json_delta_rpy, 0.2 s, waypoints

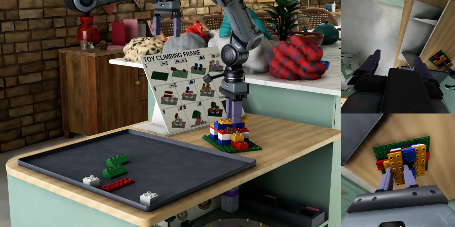R 375 -332 92, 0 0 -100, 48 88 0, 31. L 546 118 326, 0 0 -100, 0 -100 0, 94. Base. Camera -1076 -1389 540, 72 66 -24, 68 -74 0

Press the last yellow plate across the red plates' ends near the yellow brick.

{"right": {"position": {"x": 1.3, "y": 0.2, "z": -22.5}, "grip": 0.22}}
